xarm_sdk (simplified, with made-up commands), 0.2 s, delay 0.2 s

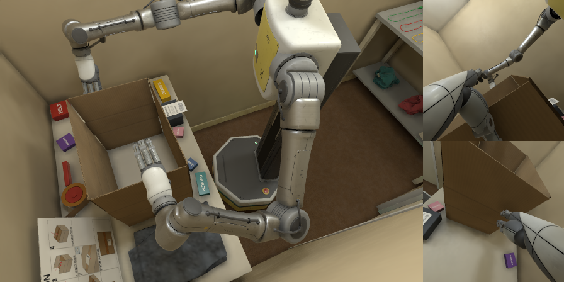R 788 -88 1080, 1 -21 -98, -4 98 -21, 40, tips 30 105 101, 29 155 105, 5 166 110, -19 157 105. L 517 363 1175, 24 -64 -73, -27 68 -68, 104, tips 6 39 115, 25 -142 112, 6 -143 113, -11 -143 108. Base. Camera 383 680 1886, -6 -49 -87, -100 8 2
right.set_servo_cartesian([787.8, -87.9, 1079.6, -167.7, 0.2, -177.4])
right.set_gripper_position(324)
right.move_thumb(30.4, 104.6, 101.2)
right.move_index(28.6, 154.8, 104.8)
right.move_middle(4.8, 165.9, 109.9)
right.move_ring(-18.7, 156.7, 105.5)
left.set_servo_cartesian([517.1, 362.7, 1175.2, -137.0, -0.4, -158.8])
left.set_gripper_position(850)
left.move_thumb(5.7, 38.9, 114.8)
left.move_index(24.8, -142.4, 111.5)
left.move_middle(6.2, -143.0, 112.6)
left.move_ring(-11.4, -143.0, 108.1)
base.move(0.0, 0.0, 0.0)

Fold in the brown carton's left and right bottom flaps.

right.set_servo_cartesian([770.7, -104.2, 1154.9, -168.0, -0.1, -175.6])
right.set_gripper_position(323)
right.move_index(29.0, 154.7, 104.4)
right.move_middle(5.1, 165.4, 109.6)
right.move_ring(-18.6, 156.7, 105.5)
left.set_servo_cartesian([598.3, 397.2, 1201.6, -139.8, -0.1, -158.7])
left.move_thumb(5.9, 39.9, 114.7)
left.move_middle(6.2, -143.1, 112.6)
left.move_ring(-11.3, -142.7, 108.6)
base.move(0.1, -0.2, 0.0)
